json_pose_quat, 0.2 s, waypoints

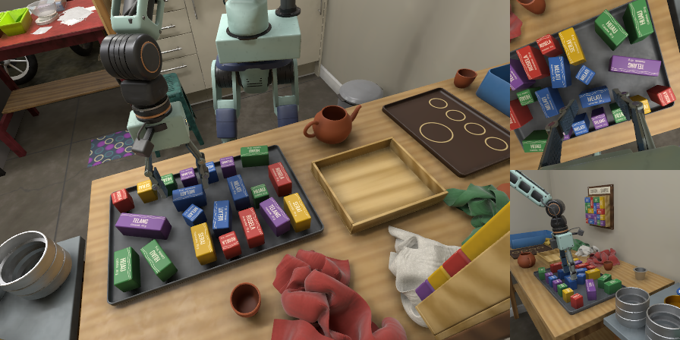R 604 -138 878, 12 3 -99, 25 -97 0, 80. Camera 982 67 1352, -65 -7 -75, -2 100 -8
{"arm": {"position": [0.604, -0.138, 0.878], "rotation": [0.007, -0.991, -0.124, -0.059], "gripper": 0.080}}

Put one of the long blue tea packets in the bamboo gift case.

{"arm": {"position": [0.604, -0.138, 0.862]}}
